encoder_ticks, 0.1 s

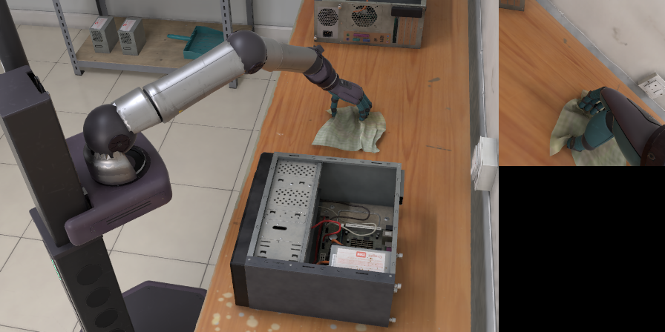R joints 3 78 28 53 96 -43 -86, 779 51 16, 5 1 -100, 81 -58 3, 64, tips 15 2 125, 21 81 125, 4 83 125, -12 80 122, -27 82 109. Torso joints 693. Camera -205 -1105 1252, 35 63 -69, 84 -53 -7
2078,2941,2363,2646,3146,1554,1073,64,15,2,125,21,81,125,4,83,125,-12,80,122,-27,82,109,693

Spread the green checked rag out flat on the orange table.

2082,2950,2367,2632,3149,1559,1061,76,15,0,124,21,93,125,4,93,125,-12,93,122,-27,95,107,693
